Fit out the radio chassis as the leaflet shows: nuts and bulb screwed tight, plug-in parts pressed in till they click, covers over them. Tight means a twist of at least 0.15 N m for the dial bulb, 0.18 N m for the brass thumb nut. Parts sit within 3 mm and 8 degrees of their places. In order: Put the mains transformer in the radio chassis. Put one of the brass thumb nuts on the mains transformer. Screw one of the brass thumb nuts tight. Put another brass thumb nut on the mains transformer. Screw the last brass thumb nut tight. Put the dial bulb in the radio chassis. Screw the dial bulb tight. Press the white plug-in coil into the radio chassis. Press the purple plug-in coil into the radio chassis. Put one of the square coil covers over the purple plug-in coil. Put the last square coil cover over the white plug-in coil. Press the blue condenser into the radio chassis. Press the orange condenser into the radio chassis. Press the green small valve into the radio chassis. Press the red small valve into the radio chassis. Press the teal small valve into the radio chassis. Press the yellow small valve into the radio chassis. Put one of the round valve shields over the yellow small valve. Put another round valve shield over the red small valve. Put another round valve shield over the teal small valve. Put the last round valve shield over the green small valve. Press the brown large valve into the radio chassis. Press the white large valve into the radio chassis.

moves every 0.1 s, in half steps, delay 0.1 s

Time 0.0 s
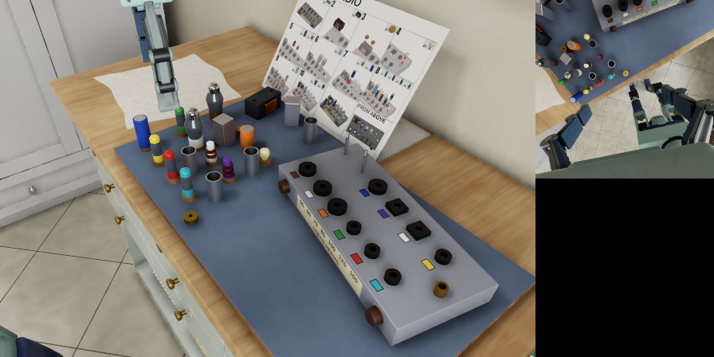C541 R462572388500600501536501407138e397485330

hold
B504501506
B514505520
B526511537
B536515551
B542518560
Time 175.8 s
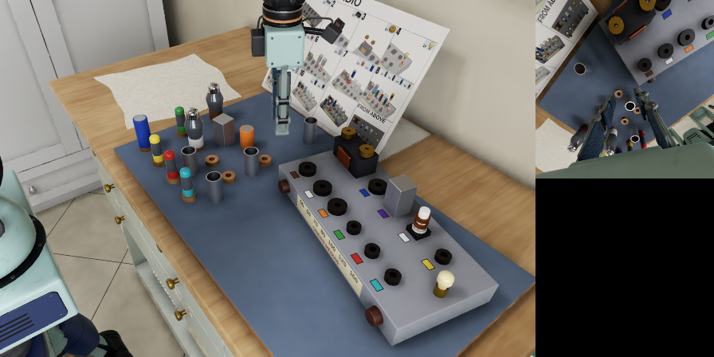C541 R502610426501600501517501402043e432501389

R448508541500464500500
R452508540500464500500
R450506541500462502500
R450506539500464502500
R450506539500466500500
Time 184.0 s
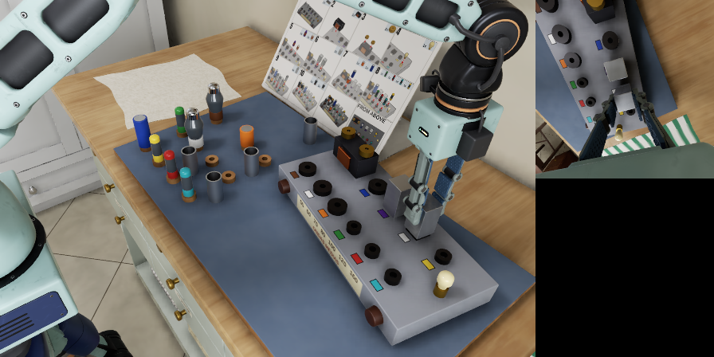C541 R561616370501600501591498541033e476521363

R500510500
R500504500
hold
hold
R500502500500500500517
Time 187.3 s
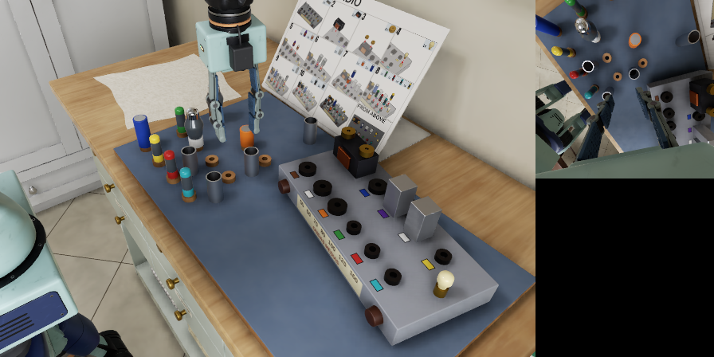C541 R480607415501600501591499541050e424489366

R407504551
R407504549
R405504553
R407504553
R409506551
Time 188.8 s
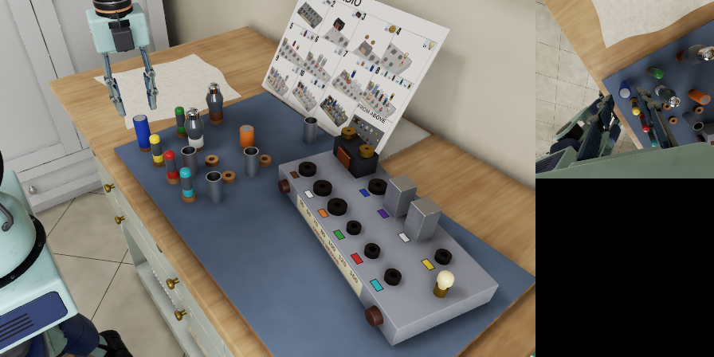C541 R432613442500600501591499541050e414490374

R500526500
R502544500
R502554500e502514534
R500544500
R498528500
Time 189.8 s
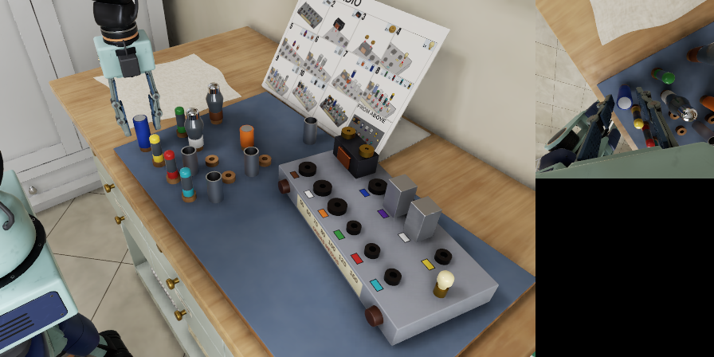C541 R432625442500600501591500541045e415493381

R500500500500500500460
R500500500500500500460
hold
hold
hold
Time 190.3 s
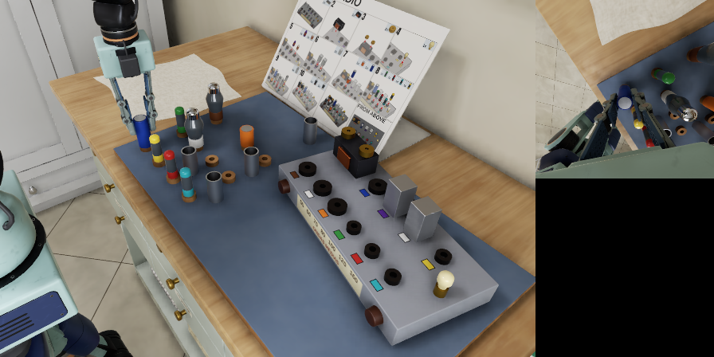C541 R432625442500600501591500541029e415493381

hold
R500482500
R502460500
R506434498
R514420495
R529422489
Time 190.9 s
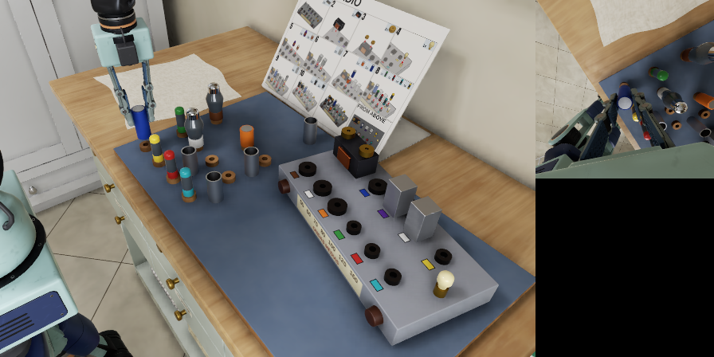C541 R433615442500600501591499541029e414490373

R543432484
R559448479
R572462472
R586474468
R592482465
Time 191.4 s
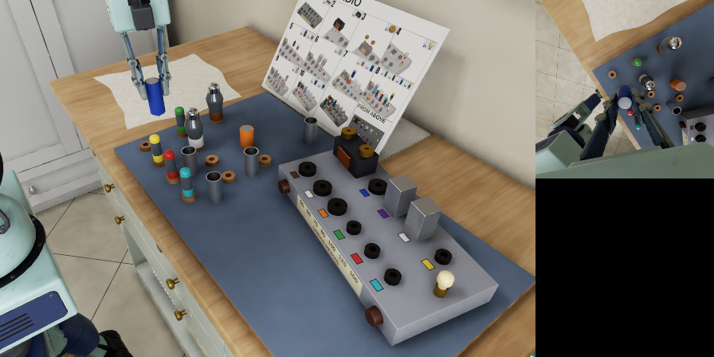C541 R448599436500600501591500541029e416488365

R598488461
R600488461
R598490463
R600488463
R600488463
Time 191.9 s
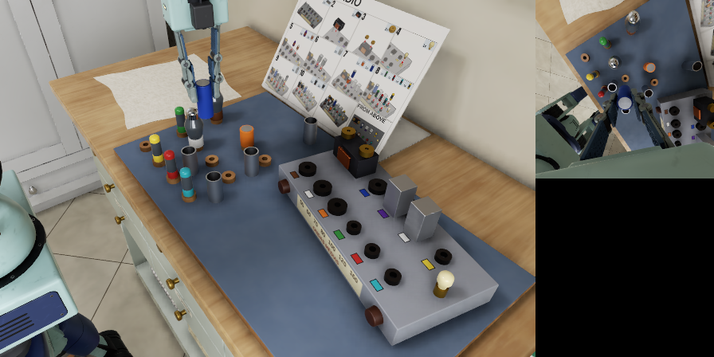C541 R475596426500600501591500541029e423489366

R602488461
R600488463
R598488463
R598488461e543520518
R600488461
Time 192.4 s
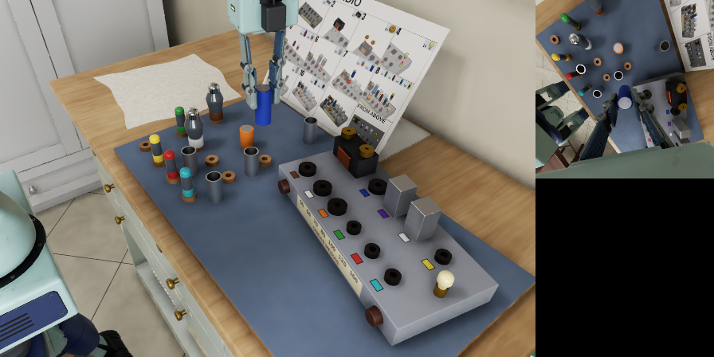C541 R503592415500600501591500541029e435493370

R598490465
R600490463
R596490463
R594492463
R584502468
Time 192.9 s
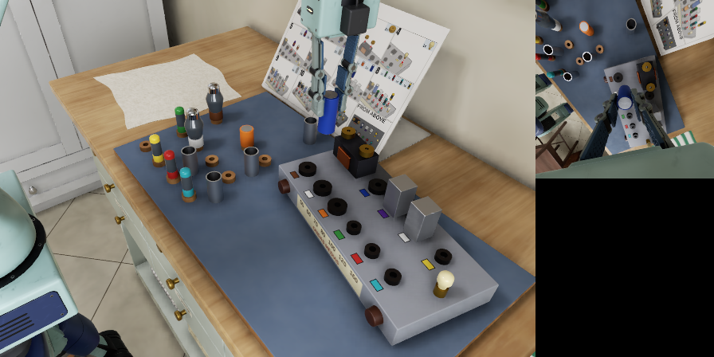C541 R532589403500600500591500541029e452503372

R576512472
R561524477
R549536483
R533550488
R520558491
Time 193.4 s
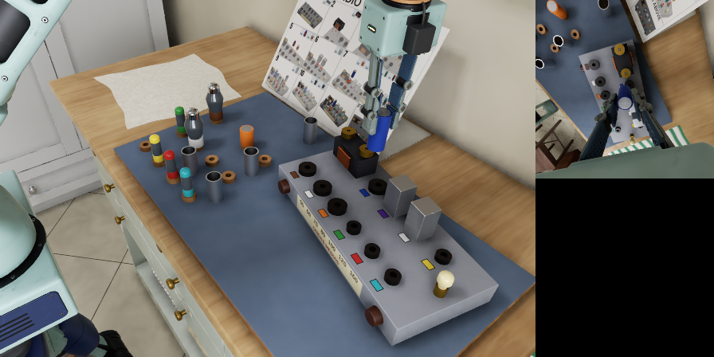C541 R547596398500600500591500541029e465513373

R508550496
R502536500
R500518500
hold
hold
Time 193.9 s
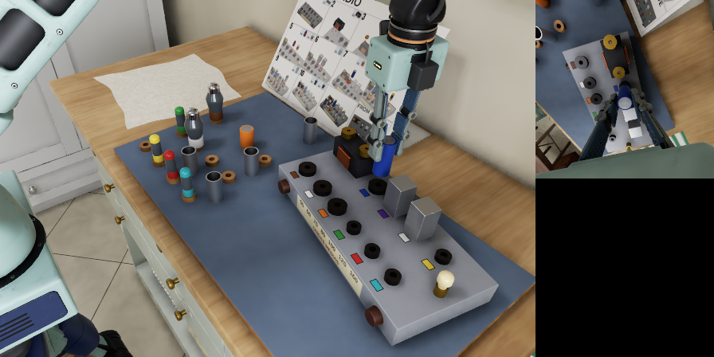C541 R549606397501600500591499541029e467515373

hold
R500508500
R500518500
R500526500
R500530500e503508510
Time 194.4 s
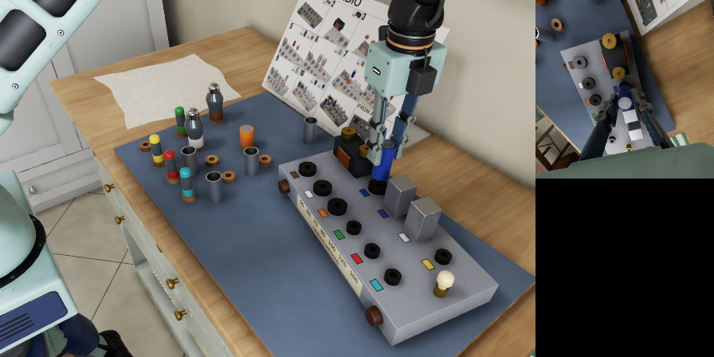C541 R549609397501600500591499541029e467516373

R500528500e501508510
R500522500
R500520500
R500526500
R500530500
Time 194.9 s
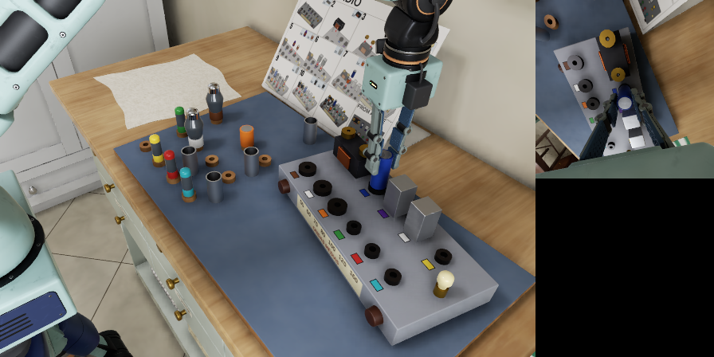C541 R549613397501600501591498541029e468517375

R500532500
hold
R500530500
R500516500
R500502500
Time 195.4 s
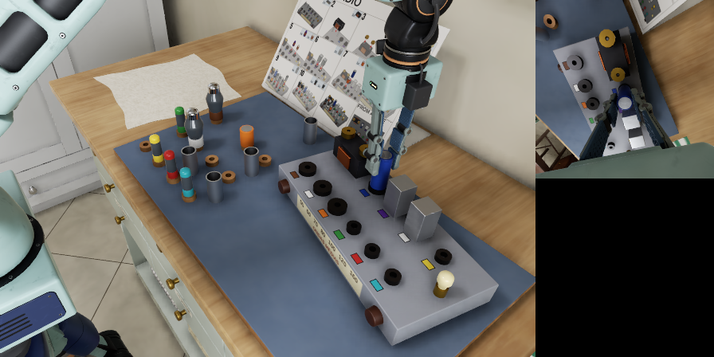C541 R549613397501600501591499541029e468517375

R500496500
R500494500
hold
hold
R500496500500500500517
R500498500
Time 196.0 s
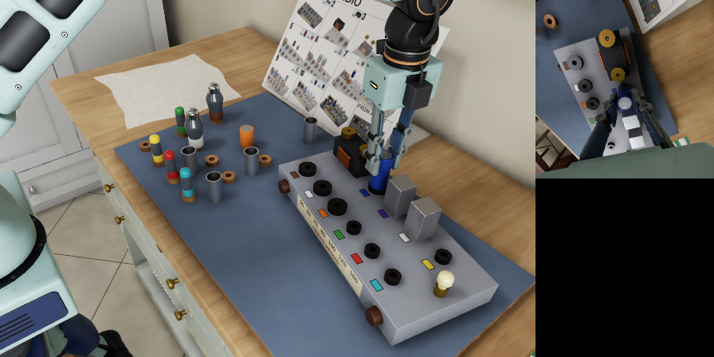C541 R549613397501600501591498541031e467517374

R500502500
hold
hold
hold
hold
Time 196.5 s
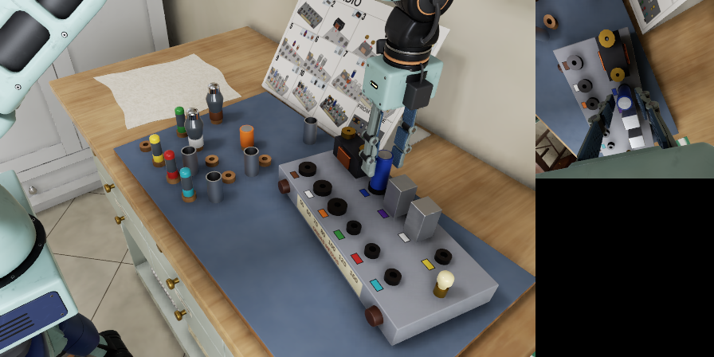C541 R549613397501600501591499541046e468517375

hold
R500480500
R498458502500500500504
R490440507
R477440517
R454464536
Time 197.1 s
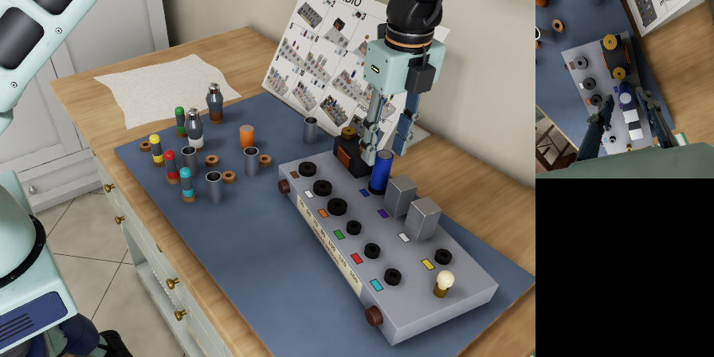C541 R547602399501600501591498541050e464513374

R431500550
R419518560
R415522564
R415524564
R413526563e455484526
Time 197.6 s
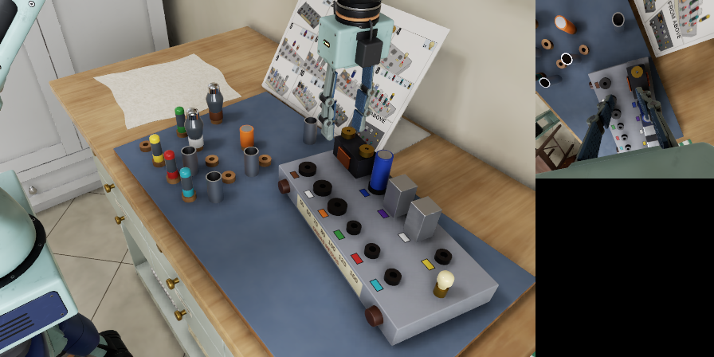C541 R528604413502600501591498541050e451505378

R412524565
R415524564500500502500
R413524563
R417524564
R412526565
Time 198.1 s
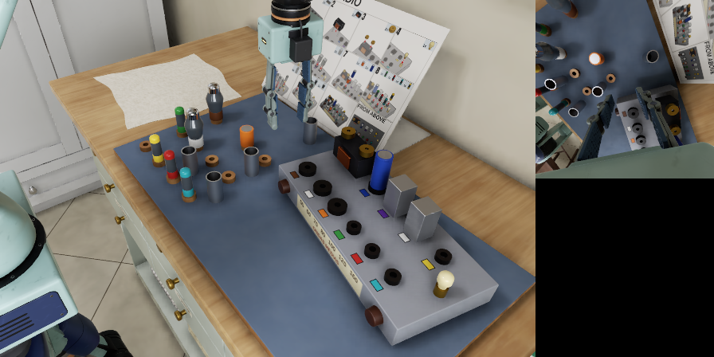C541 R501612433501600501591499541050e440502384

R419526558
R442530543
R464534528
R483524513
hold
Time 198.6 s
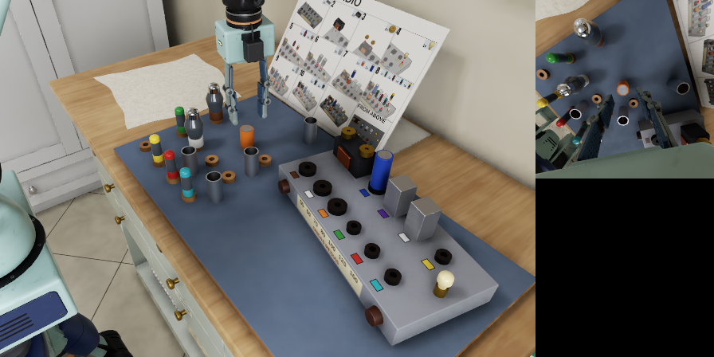C541 R488619443500600500591499541050e436503389

R500500498
hold
hold
hold
R500510500
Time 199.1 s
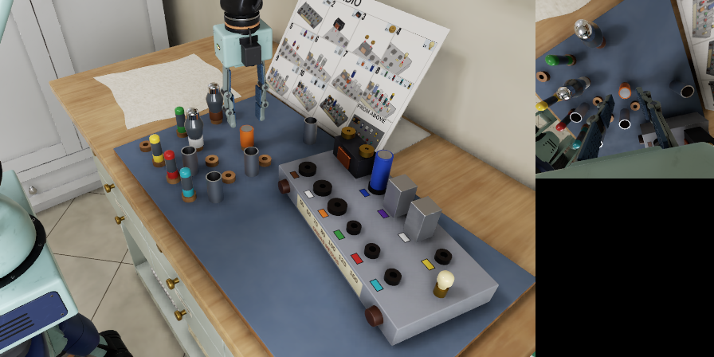C541 R488620443500600501591499541050e436503389

R500524500
R500544500
R502554500e509522524
R502542500
R500526500
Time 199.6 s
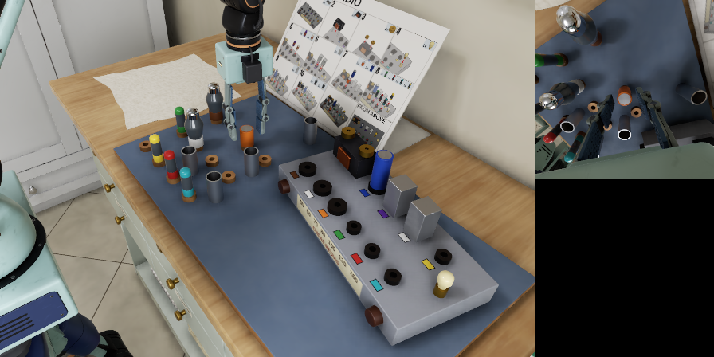C541 R488631443500600501591500541050e438507394

R498512500
hold
hold
R500500500500500500460
R500500500500500500460
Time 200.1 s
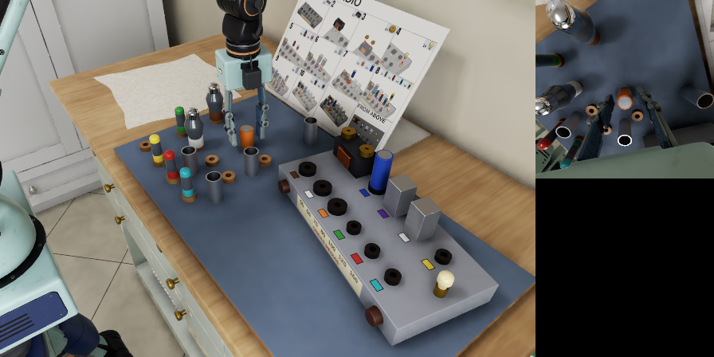C541 R488632443500600501591499541049e438508394

R500500500500500500460
R500500500500500500460
hold
hold
hold
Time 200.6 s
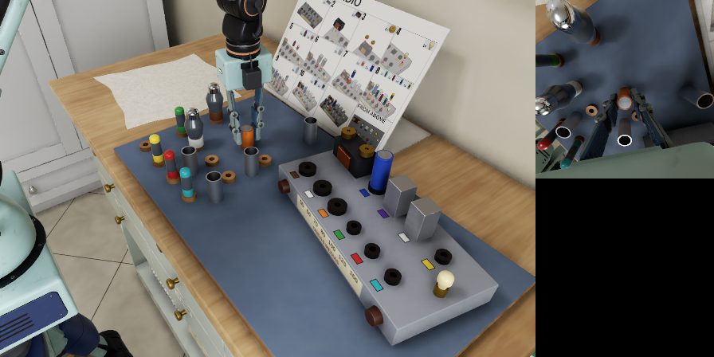C541 R488632443500600501591499541029e438508394

hold
R500480500
R502460498
R506438492
R513426483
R526436463
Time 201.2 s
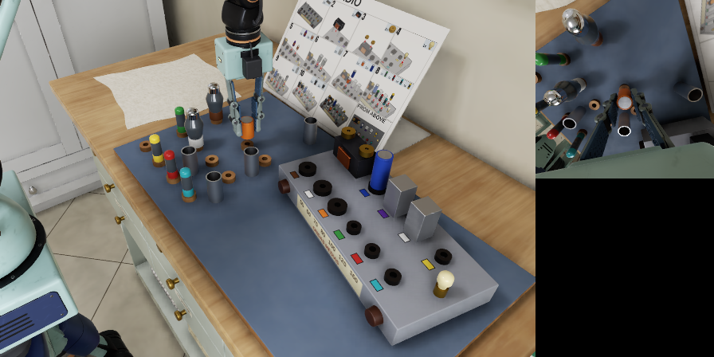C541 R489622442501600501591499541029e436503389

R539452446
R552472431
R558484419
R563492413
R563492413
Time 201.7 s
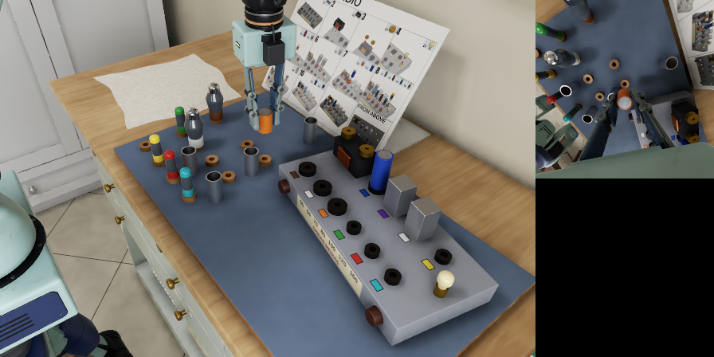C541 R501612424500600501591499541029e439499378

R563492413
R563492411e521500477
R561494413e523502481
R561494415
R563494413
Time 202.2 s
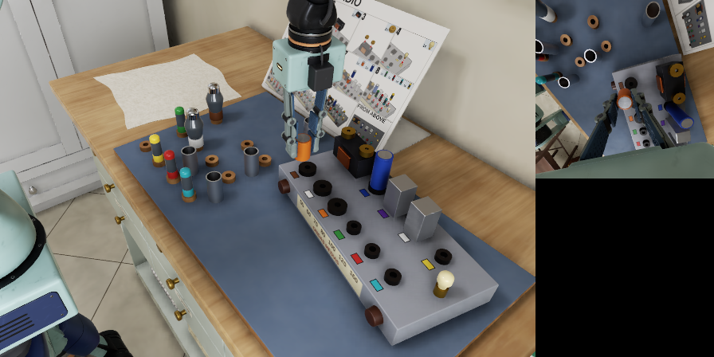C541 R518610400500600501591499541029e446499371

R558498419
R541510440
R524520467
R511516487
hold
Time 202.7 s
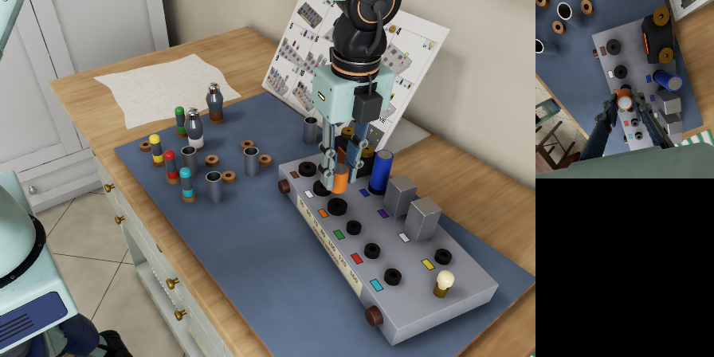C541 R529612384500600501591500541029e453502368

hold
hold
R500508500
R500518500
R500528500
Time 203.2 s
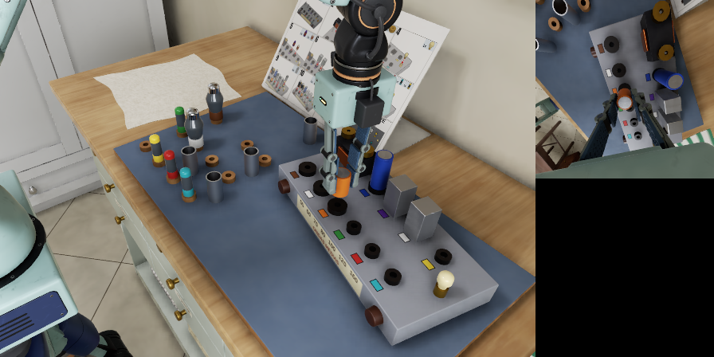C541 R530614384501600500591499541029e454502368

R500530500
R500528500
R500524500
R498522500
R500524500
